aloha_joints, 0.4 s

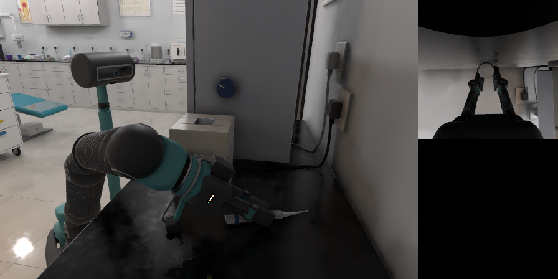R joints -3 31 40 50 77 122, 744 210 970, 37 76 -53, -90 43 0, 17. Torso joints 135. Camera 1008 -81 1242, -77 53 -35, 57 82 1
[-0.054, 0.539, 0.705, 0.866, 1.351, 2.127, 0.18, 0.135]

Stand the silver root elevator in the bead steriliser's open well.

[-0.043, 0.531, 0.689, 0.867, 1.375, 2.138, 0.00, 0.135]
